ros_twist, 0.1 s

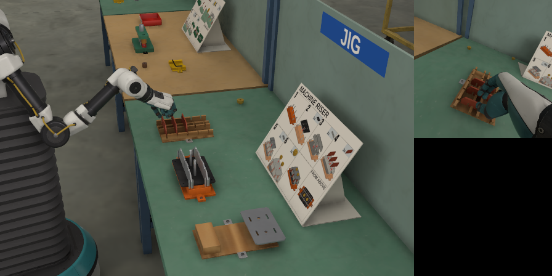R 554 -267 82, 14 31 -94, 98 -21 8, 13, tips 15 33 124, 23 60 125, 7 60 125, -10 40 66, -22 39 60. Base. Camera -19 -1881 960, 37 79 -50, 91 -42 1

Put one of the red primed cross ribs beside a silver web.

twist: {linear: {x: 0.003, y: 0.000, z: -0.074}, angular: {x: 0.00, y: 0.00, z: 0.00}}
gripper: {position: 0.017}
thumb: {thumb_x: 0.000, thumb_y: 0.000, thumb_z: 0.000}
index: {index_x: 0.000, index_y: 0.000, index_z: 0.000}
middle: {middle_x: 0.000, middle_y: 0.000, middle_z: 0.000}
ring: {ring_x: 0.000, ring_y: 0.000, ring_z: 0.000}
little: {little_x: 0.000, little_y: 0.000, little_z: 0.000}
cmd_vel: {linear: {x: 0.000, y: 0.000}, angular: {z: 0.00}}
